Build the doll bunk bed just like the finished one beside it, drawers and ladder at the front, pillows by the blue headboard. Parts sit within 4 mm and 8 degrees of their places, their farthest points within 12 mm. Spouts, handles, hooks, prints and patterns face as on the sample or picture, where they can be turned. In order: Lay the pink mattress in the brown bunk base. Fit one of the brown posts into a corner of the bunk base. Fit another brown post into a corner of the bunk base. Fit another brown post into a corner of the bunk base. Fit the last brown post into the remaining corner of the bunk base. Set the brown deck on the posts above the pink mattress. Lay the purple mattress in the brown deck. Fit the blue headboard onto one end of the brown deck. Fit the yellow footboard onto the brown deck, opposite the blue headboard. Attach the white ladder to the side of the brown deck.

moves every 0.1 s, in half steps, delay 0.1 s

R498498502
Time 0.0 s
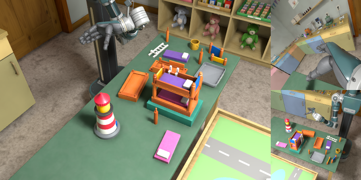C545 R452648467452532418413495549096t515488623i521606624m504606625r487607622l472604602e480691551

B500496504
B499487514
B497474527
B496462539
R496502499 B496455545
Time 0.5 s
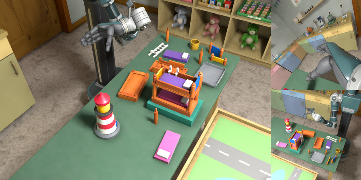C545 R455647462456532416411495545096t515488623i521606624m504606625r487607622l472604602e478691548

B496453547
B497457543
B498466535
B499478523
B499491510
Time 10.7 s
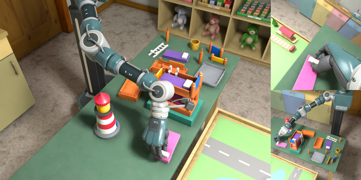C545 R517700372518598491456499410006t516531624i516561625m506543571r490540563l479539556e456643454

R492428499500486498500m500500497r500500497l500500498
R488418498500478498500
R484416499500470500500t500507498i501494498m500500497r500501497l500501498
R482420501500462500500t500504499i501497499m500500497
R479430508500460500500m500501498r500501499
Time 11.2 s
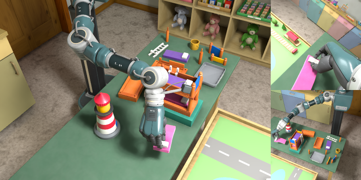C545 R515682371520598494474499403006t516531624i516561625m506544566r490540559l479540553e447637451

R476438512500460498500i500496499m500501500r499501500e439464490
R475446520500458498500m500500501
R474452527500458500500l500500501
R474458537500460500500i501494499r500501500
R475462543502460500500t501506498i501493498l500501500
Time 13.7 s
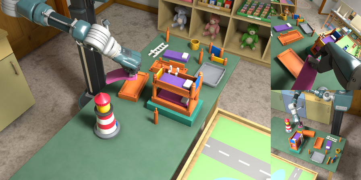C545 R490666444500598521600500503007t516531624i516561625m506545563r490543557l478542551e394597462

R504508546500460500500t500505499r500499502l501499502
R503510544500460500500
R505512542500460500500
R507512541500460500500
R509514539500460500500
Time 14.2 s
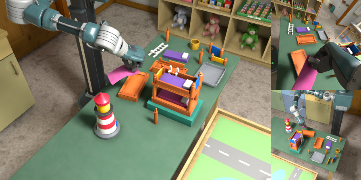C545 R491669455492598519592500538007t516531624i516561625m506544566r490542559l479540553e398602459

R509516539500460500500
R508520537500460500500
R508522537500460502500
R508524537500460502500
R508524535500460500500
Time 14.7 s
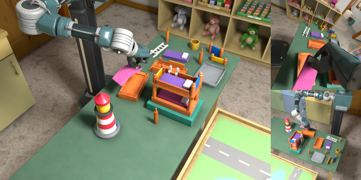C545 R493674464485598515572500569007t516531624i516561625m506545566r490542559l479540553e407610454

R508526535500460500500
R506528534500460500500
R505530530500464500500
R504530526500472500500
R501528518500480500500
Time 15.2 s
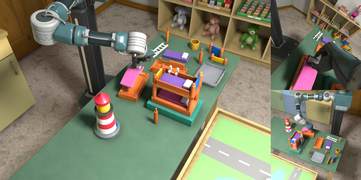C545 R495682472481598509544500590007t516531624i516561625m506545566r490542559l479540553e417619450

R500524510500486500500
R499514504500492500500
hold
hold
Rt502505499i500495499m500500501
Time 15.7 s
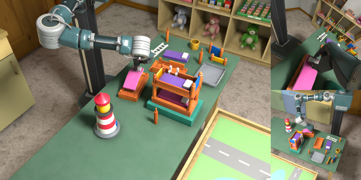C545 R495686474480598508536500593007t516531624i516561625m506545566r490542559l479540553e421622450

R498500502
R500508498
R499518494498502500500
R499524496
R498524502
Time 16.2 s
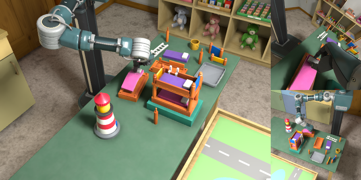C545 R495688473480598507536500593007t517531624i515561626m507544566r490542559l479540553e421623450

R499522504
R501520506t499505499
R501516506
R501514508
R501510506
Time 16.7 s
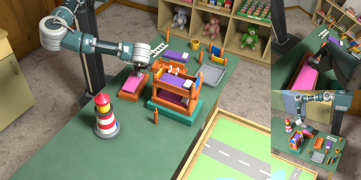C545 R495694473480598507537500593007t516531625i515561626m507544566r490542559l479540553e422625450

R501506506
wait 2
Rt500506498i501494498
Rt500507498i501492498m500500499r500500499
Rt500506498i501494498l500500499
Rt500502500i500498500l500500499
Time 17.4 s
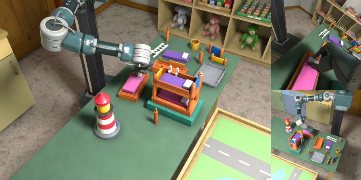C545 R496695474480598507536500593007t516531624i515561626m507544566r490542559l479540553e423625450

R499498504t500499500i500501500m500500501r500500501l500500501
Rt500499500i500502500r500500501l500500501
R499496504t500498500i500502500
Rt500498500i499503500
R499494504t500495500i499507500m500500501r500500501l500500501
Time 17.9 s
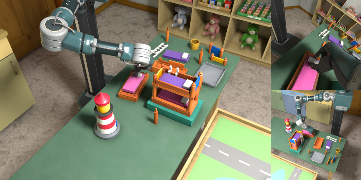C545 R496695474480598507536500593010t516529624i515563626m507544567r490542559l478540554e422625450

R500486502t500491500i500510500m500500502r500499503l501499502
R500476502t499492500m500501503r500499505l501498503
R498466502t499496500m500500502r500499505
R498460502m500499505r500499503l500500502
R498458502r500500502l500500502
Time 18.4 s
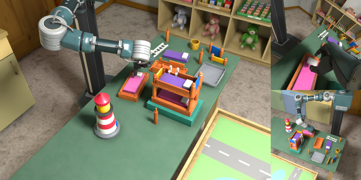C545 R496691474480598507536500593024t515520625i515574626m507545569r490540564l479538557e422624450

R498464502i500499500
R500478502m500500502l500500502
hold
hold
R498500502
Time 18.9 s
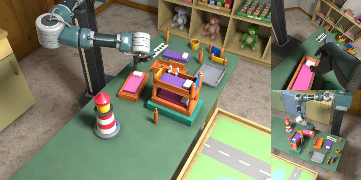C545 R496683474480598507537500593023t515520625i515573626m507544574r490540566l479539559e421622450

hold
hold
R498500502
R498502502
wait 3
B500504498
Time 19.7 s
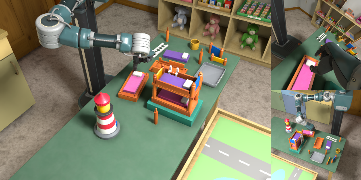C545 R496684474480598507537500593023t515520625i515573626m507544574r490540566l478539560e421622450

B498514491
B496529481
B493543471
B492553465
B492559461
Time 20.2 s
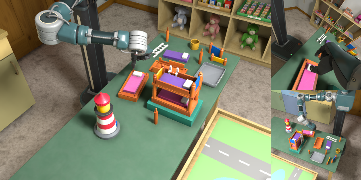C545 R493684481481598509541500591023t515520625i515573626m507544574r490540566l478539560e417622461

B492560461
B493557462
B493550467
B495539474
B496524484
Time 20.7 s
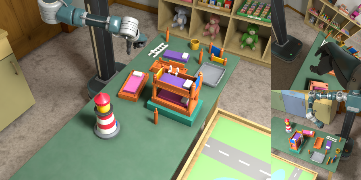C545 R489684505482598511553501585023t515520625i515573626m507544574r490540566l478539560e411622495

B499509493
hold
hold
hold
hold
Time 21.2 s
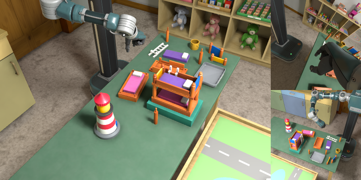C545 R488684509482598512556500583023t515520625i515573626m507544574r490540566l478539560e410622502

hold
hold
hold
hold
R508498509500506502500t500501500
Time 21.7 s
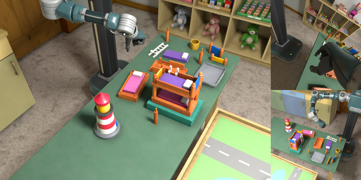C545 R489684509482598511556500583023t515520625i515573626m507544574r490540566l478539560e410622502

R514498514503512504500
R522500521505516505500
R526500524507522507500
R533500529508528509500
R538500532510532511500
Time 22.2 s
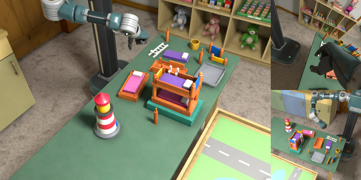C545 R493684513480596517565500576023t515521625i515573626m507544574r490540566l478539560e412623501

R540500536512532510500
R540500534512534510500
R540500536512534508500
R540500536513536508500
R540498536513536506500
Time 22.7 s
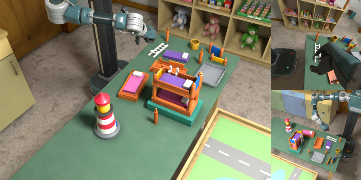C545 R503684522479592533584501554023t515521625i515573626m507544574r490540566l478539560e416627500

R540500536513534506500
R540500536515534504500
R540500536515536504500
R538500536515536504500
R538500536514534502500
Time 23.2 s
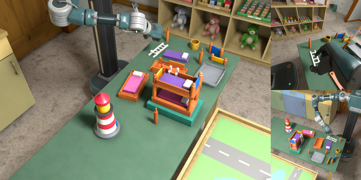C545 R515684531487585551597500524023t515521625i515573626m507544574r490540566l478539560e418630500

R538500536516534501500
R537500536516536499500
R537502536514536500500
R537502536514534500500e512506498
R534502533514532498500e512504498
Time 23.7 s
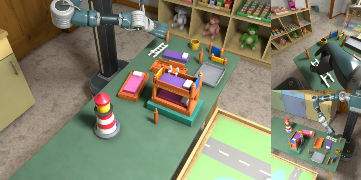C545 R525684541505577564600500492023t515521625i515573626m507544574r490540566l478539560e419632500

R529502530512528496500
R523502529510524496500
R520502525508520499500
R515508518506514499500
R510514511504510497500
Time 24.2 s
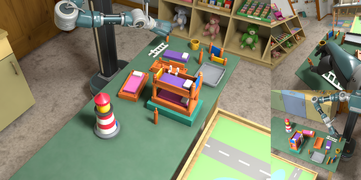C545 R533684548522570568595500469023t515521625i515573626m507544574r490540566l478539560e422635500

R503512508
hold
R500500502500500500500
hold
hold
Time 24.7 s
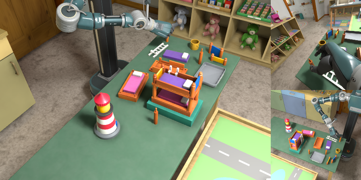C545 R535686549526568569594500465023t515521625i515573626m507544574r490540566l478539560e423637500

R502510512t500503500i500495500
R504522522t500505500i500493500
R506526525t500505500i500493500
R506524521t500505500i500493500
R505520515t500505500i500493500
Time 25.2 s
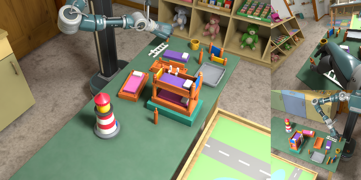C545 R536690552526568569594500465015t515525625i515567626m507544574r490540566l478539560e424641501

R502516514t500505500i501493500
R502508510t500505500i501493500
Rt500505500i501493500
Rt499501500i500496499
Rt500506498i501493497m500500499r500500499l500501499
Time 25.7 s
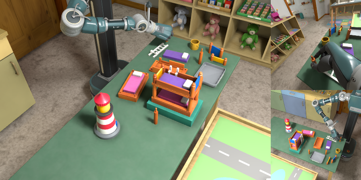C545 R537693554526568569594500465005t516531625i516558627m507544575r490540566l478539560e426644502

Rt500511496i501489495m500500497r500500497l501500497
Rt501513496i502488496l501501497
R500500502m500500497r500500497
Rm500500497r500500497l501500498
Rm500500497l500500498
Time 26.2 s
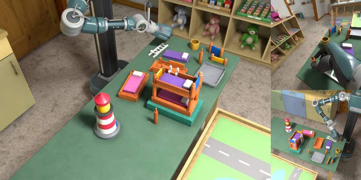C545 R537693554526568569594500465004t515531624i516557626m507544571r490540563l479540557e426644502

Rm500500497r500500497l500500498
R499496504
R498482502m500500497r500500497l500501498
R497466496500502500500
R488460476500508500500m500500497r499501498l500501498
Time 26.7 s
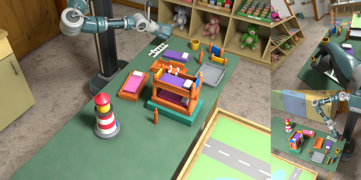C545 R536691554526568569594500465004t515531624i516557626m507544567r491540559l479540553e425644502

R478464451500514500500
R465472427500520500500m500501497r500501499l500501499
R460478409500526500500
R457482402500528500500r500501499l500501499
R455484400500528500500
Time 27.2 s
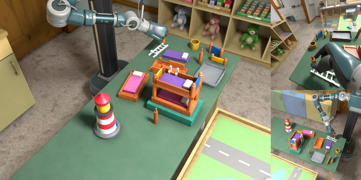C545 R529683536537568563586500450005t515531624i516557626m507545563r490541557l478542552e414632502

R455486400500528500500
R455486400500528500500
R457486400500528500500
R457486400498530500500
R457484402498530500500
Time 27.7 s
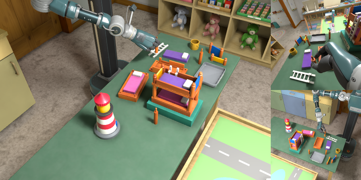C545 R518680508552568552571500429005t515531624i516557626m507545563r490542556l478542551e401616506

R455484402500528500500
R455486402500528500500
R457486400500528500500e484482513
R459488401500528500500e485492509
R457490402500528500500e493500505
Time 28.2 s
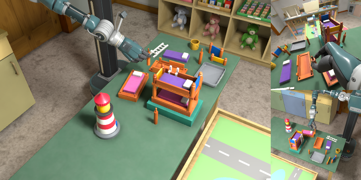C545 R506676480563568536550500413005t515531624i516557626m507545563r490542556l478542551e396607510

R457498402500528500500
R459506403500528500500
R463512411500526500500
R466512420498524500500
R473512434498522500500
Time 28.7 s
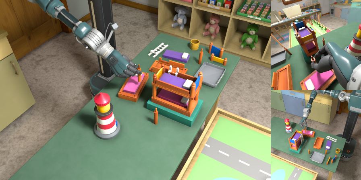C545 R496678453570568520527501404005t515531624i516557626m507545563r490542556l478542551e395608511

R477512447500518500500
R486516466500512500500
R493520481
R497514494498502500500
hold
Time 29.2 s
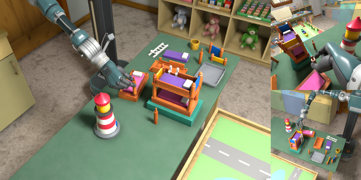C545 R491683442572568512516501401005t515531624i516557626m507545563r490542556l478542551e398611509

hold
hold
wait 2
R505500507500500500500
R508502509
R507504507500500502500
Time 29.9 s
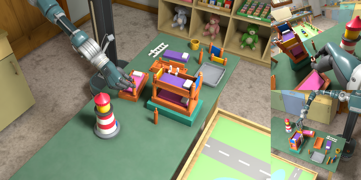C545 R490683442572568512516500401005t515531624i516557626m507545563r490542556l478542551e398611509

R505504507
R505506507
R505508507
R503506506
hold
